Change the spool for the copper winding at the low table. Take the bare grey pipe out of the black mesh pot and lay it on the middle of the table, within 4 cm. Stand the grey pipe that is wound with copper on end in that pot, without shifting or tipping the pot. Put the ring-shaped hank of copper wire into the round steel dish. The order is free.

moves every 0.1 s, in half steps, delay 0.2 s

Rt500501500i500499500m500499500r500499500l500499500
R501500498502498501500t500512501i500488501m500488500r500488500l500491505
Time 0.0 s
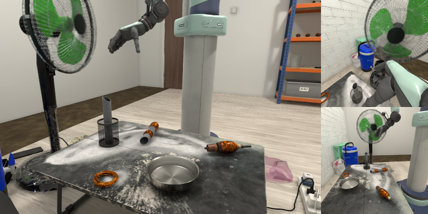C515 R463498469487585448401493513096t515488623i521606624m504606625r487607622l472604602e472367504

R500502496505496503500t500512501i500486501l500492504
R501504489512492507500t500514501i500487500m500488500r500489500
R501506482521488511500t500503500i500499500m500499500r500494500l501494502
R503510474528484515500t500511501i500495501m500497500r500493500l500496502
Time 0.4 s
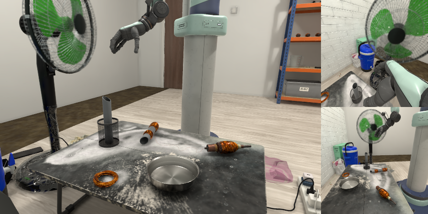C515 R463498468486586451401491511077t515501624i521591625m504594625r488594622l472594607e472367502

R505514471532482520500t500503500i500497500m500495500
R506518469536480522500m500495500
R506520469536480522500t500500499i500501500m500499500
R506524469537478520500t500513499i500495500m500497500e534520421
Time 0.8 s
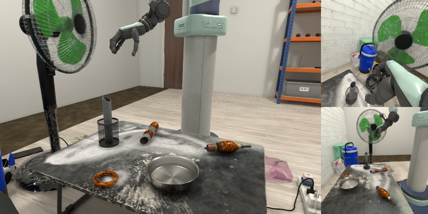C515 R463500464481592465402479498066t515507625i521587626m504589625r488588622l472590609e477368489

R504526468537478520500t500501500i500499500m500499500e534524425
R504528468539478521500t500497500m500498500e537528424
R506530469539480521500t500493500
R507532470537480520500i500501500
